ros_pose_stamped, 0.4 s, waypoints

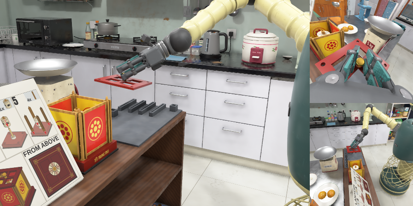R 762 -25 219, 73 49 -47, 53 -84 -4, 22. Base. Camera 209 947 468, 38 -87 -31, -91 -41 1
pose: {position: {x: 0.7624, y: -0.0246, z: 0.2189}, orientation: {x: -0.827, y: -0.229, z: -0.488, w: 0.159}}
gripper: {position: 0.0221}
base: {forward: 0.0000, left: 0.0000, turn_left: 0.000}

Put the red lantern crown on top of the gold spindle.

pose: {position: {x: 0.7683, y: 0.0450, z: 0.2458}, orientation: {x: -0.769, y: -0.201, z: -0.576, w: 0.189}}
gripper: {position: 0.0000}
